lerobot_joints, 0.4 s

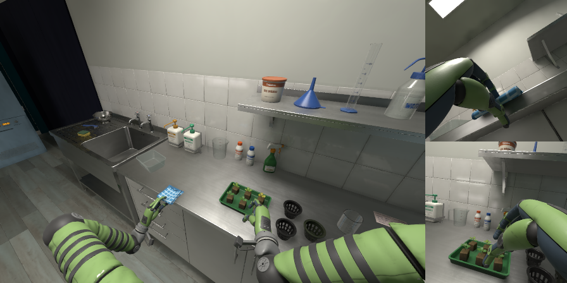R joints -10 42 43 140 33 -78 -22, 476 146 190, 50 50 -71, 82 0 58, 22, tips 16 14 146, 15 69 144, 6 34 80. L joints 91 67 25 100 -90 -101 -6, 459 618 -10, 100 0 -3, -3 0 -100, 22, tips 16 -12 146, 15 -64 144, 6 -35 79. Torso joints 518. Camera 49 50 748, 75 45 -49, 52 -85 0
{"right_j1.pos": -10.2, "right_j2.pos": 42.2, "right_j3.pos": 43.1, "right_j4.pos": 139.9, "right_j5.pos": 32.5, "right_j6.pos": -78.2, "right_j7.pos": -22.4, "right_grip.pos": 18, "right_thumb_x.pos": 16.4, "right_thumb_y.pos": 14.5, "right_thumb_z.pos": 146.5, "right_index_x.pos": 14.8, "right_index_y.pos": 68.5, "right_index_z.pos": 143.9, "right_middle_x.pos": 6.0, "right_middle_y.pos": 33.6, "right_middle_z.pos": 79.5, "left_j1.pos": 90.8, "left_j2.pos": 66.6, "left_j3.pos": 25.4, "left_j4.pos": 99.7, "left_j5.pos": -90.5, "left_j6.pos": -100.5, "left_j7.pos": -6.5, "left_grip.pos": 19, "left_thumb_x.pos": 16.1, "left_thumb_y.pos": -12.1, "left_thumb_z.pos": 146.4, "left_index_x.pos": 15.0, "left_index_y.pos": -64.0, "left_index_z.pos": 144.1, "left_middle_x.pos": 6.1, "left_middle_y.pos": -34.6, "left_middle_z.pos": 79.3, "t1.pos": 518.4}

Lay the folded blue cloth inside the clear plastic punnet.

{"right_j1.pos": -10.2, "right_j2.pos": 42.2, "right_j3.pos": 43.1, "right_j4.pos": 139.9, "right_j5.pos": 32.6, "right_j6.pos": -78.1, "right_j7.pos": -22.5, "right_grip.pos": 18, "right_thumb_x.pos": 14.8, "right_thumb_y.pos": 13.5, "right_thumb_z.pos": 146.4, "right_index_x.pos": 14.8, "right_index_y.pos": 68.6, "right_index_z.pos": 143.8, "right_middle_x.pos": 6.3, "right_middle_y.pos": 33.3, "right_middle_z.pos": 80.7, "left_j1.pos": 91.3, "left_j2.pos": 65.0, "left_j3.pos": 25.5, "left_j4.pos": 101.5, "left_j5.pos": -90.1, "left_j6.pos": -98.6, "left_j7.pos": -6.6, "left_grip.pos": 9, "left_thumb_x.pos": 15.3, "left_thumb_y.pos": -18.7, "left_thumb_z.pos": 146.5, "left_index_x.pos": 15.1, "left_index_y.pos": -54.5, "left_index_z.pos": 144.2, "left_middle_x.pos": 6.3, "left_middle_y.pos": -33.6, "left_middle_z.pos": 80.5, "t1.pos": 517.5}
